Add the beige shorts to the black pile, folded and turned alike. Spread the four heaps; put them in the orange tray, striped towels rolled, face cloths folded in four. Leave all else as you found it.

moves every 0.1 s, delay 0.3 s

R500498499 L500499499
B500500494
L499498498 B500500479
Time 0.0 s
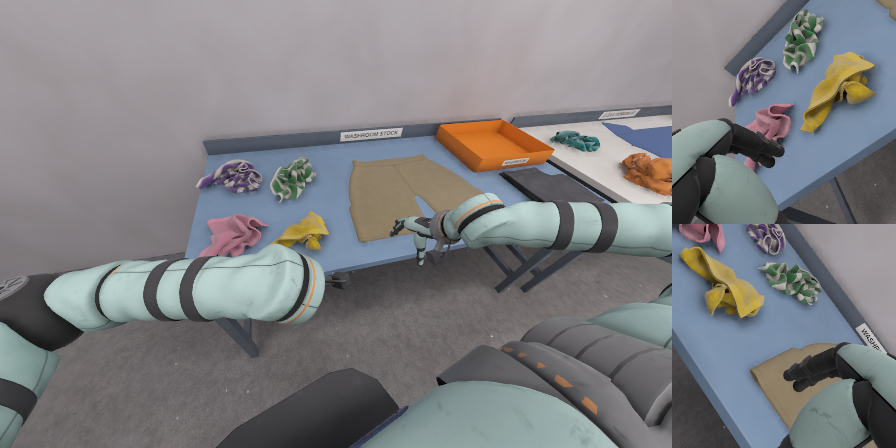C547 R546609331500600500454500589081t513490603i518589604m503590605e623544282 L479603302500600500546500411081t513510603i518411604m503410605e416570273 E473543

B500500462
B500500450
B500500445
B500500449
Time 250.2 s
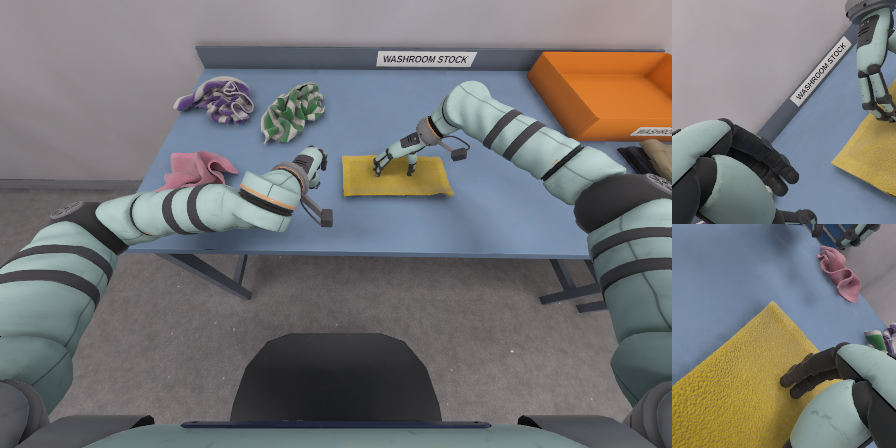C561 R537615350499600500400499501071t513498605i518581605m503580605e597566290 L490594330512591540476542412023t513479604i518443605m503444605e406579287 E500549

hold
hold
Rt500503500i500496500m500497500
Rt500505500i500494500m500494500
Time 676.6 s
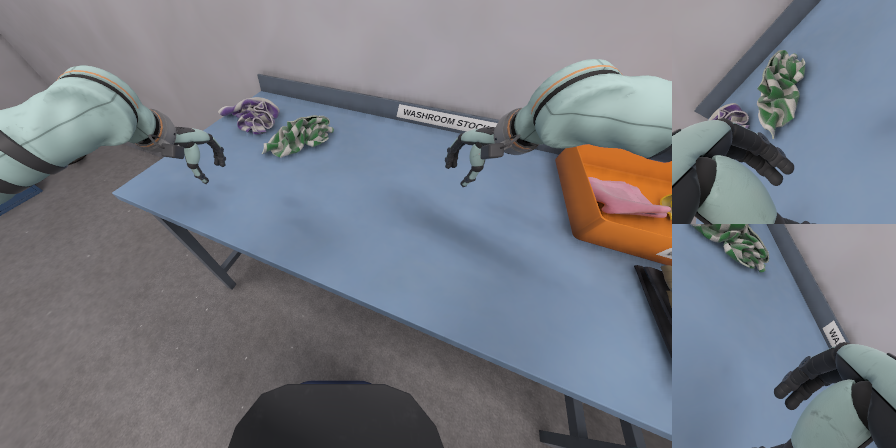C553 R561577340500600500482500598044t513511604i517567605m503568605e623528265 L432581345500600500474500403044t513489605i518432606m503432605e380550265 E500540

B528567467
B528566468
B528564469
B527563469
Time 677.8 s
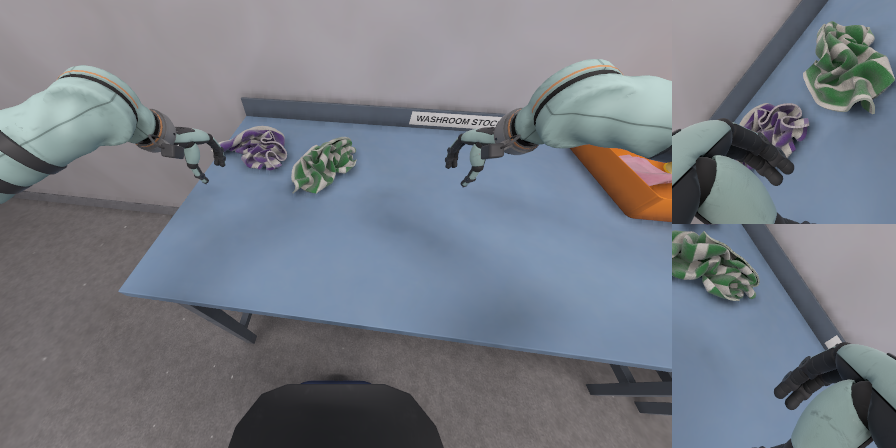C553 R561577339500600500482500598044t513511604i517567605m503568605e620528265 L432581345500600500474500403044t513489605i518432606m503432605e378550268 E500540

B516537482
B514534484
B512530486
B510525488
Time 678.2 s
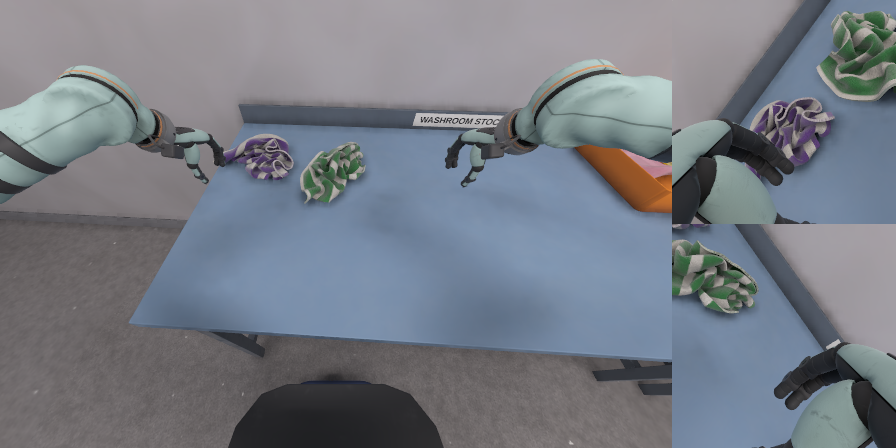C553 R562577339500600500482500598044t513511604i517567605m503568605e622528264 L432581345500600500474500403044t513489605i518432606m503432605e380550266 E500540

B508520490
B506516492
B505511494
B503506497
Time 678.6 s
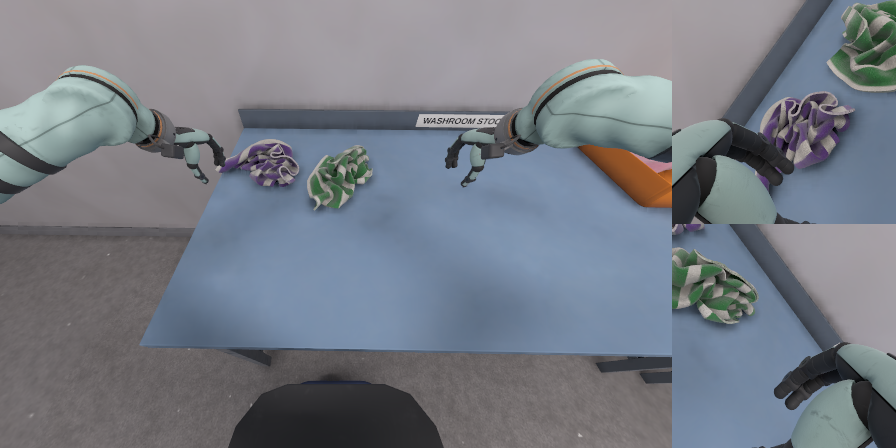C553 R562577339500600500482500598044t513511604i517567605m503568605e622528264 L433581345500600500474500403044t513489605i518432606m503432605e379550266 E500540

hold
hold
hold
hold
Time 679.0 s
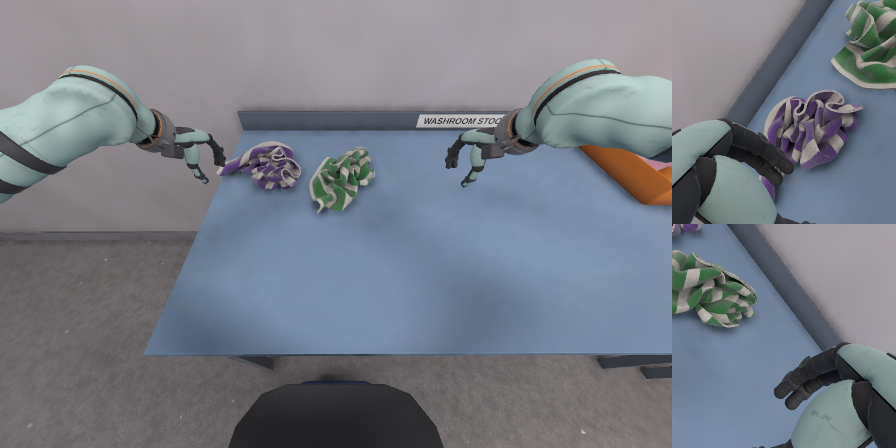C553 R562577339500600500482500598044t513511604i517567605m503568605e621528264 L432581345500600500474500403044t513489605i518432606m503432605e378550267 E500540

hold
hold
B500501495
B498502482
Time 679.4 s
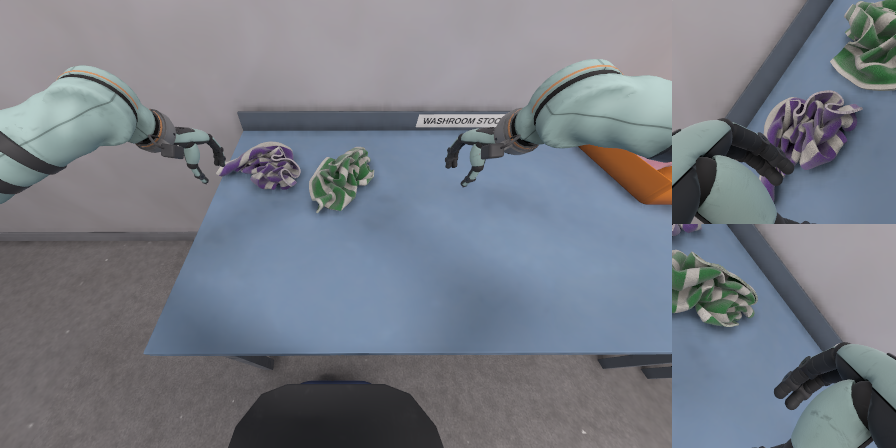C553 R561577339500600500482500598044t513511604i517567605m503568605e620528265 L432581345500600500474500403044t513489605i518432606m503432605e377550268 E500540

B497504467
B496506453
B495508442
B495508435
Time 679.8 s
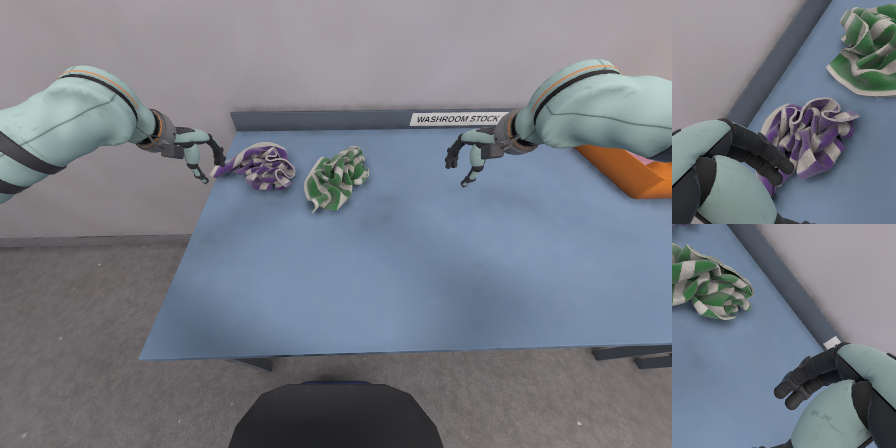C553 R561577339500600500482500598044t513511604i517567605m503568605e620528266 L432581345500600500474500403044t513489605i518432606m503432605e377550266 E500540

B494509432
B494509432
B495508437
B496507445
